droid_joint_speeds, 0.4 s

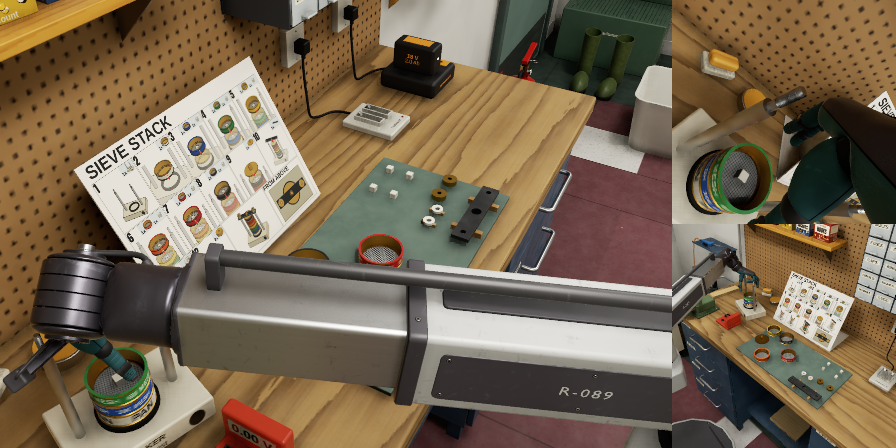R joints -33 94 176 -35 -76 41, 703 297 168, -5 -26 -97, 98 -18 0, 91, tips 15 -8 122, 22 102 120, 6 95 124, -8 32 78, -19 32 71. Torso joints 700. Base. Camera 166 541 794, 46 -62 -64, -80 -60 0

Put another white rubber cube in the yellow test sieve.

[0.00, 0.00, 0.000, 0.00, 0.00, 0.00, 0.30, 0.000, -0.003, 0.000, -0.011, 0.000, -0.003, 0.000, -0.104, -0.072, 0.000, 0.000, 0.000, 0.000, 0.000, 0.000, 0.000, 0.000, 0.000, 0.000]
